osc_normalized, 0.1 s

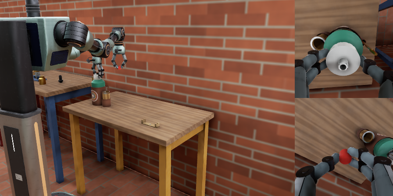R 668 -97 298, 0 0 -100, -35 94 0, 13, tips 0 -15 145, 12 15 145, -12 16 145. L 659 91 222, 1 0 -100, 37 93 1, 51, tips 0 34 145, 12 -35 146, -12 -34 146. Base. Camera -943 -1101 623, 86 42 -28, 44 -90 -1

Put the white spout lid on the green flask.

[0.000, 0.000, 0.000, 0.000, 0.000, 0.000, 1.00, 0.000, 0.000, 0.000, 0.000, 0.000, 0.000, 0.000, 0.000, 0.000, -0.006, 0.003, -0.001, -0.007, 0.009, -0.307, 0.42, 0.000, 0.000, 0.000, 0.000, 0.000, 0.000, 0.000, 0.000, 0.000, 0.000, 0.000, 0.000]
